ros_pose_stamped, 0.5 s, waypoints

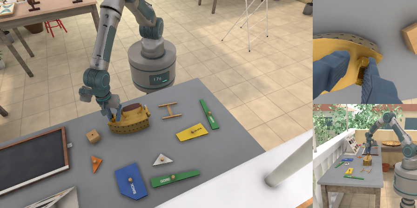R 498 -361 104, -1 1 -100, -43 -90 0, 23. Base. Camera 1075 -297 793, -64 18 -75, 32 95 -4
pose: {position: {x: 0.4981, y: -0.3609, z: 0.1041}, orientation: {x: -0.976, y: 0.219, z: 0.003, w: 0.002}}
gripper: {position: 0.0228}
base: {forward: 0.0000, left: 0.0000, turn_left: 0.000}

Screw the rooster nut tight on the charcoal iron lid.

pose: {position: {x: 0.5013, y: -0.3704, z: 0.1361}, orientation: {x: -0.998, y: -0.062, z: 0.004, w: 0.002}}
gripper: {position: 0.0309}
base: {forward: 0.0001, left: 0.0000, turn_left: 0.000}
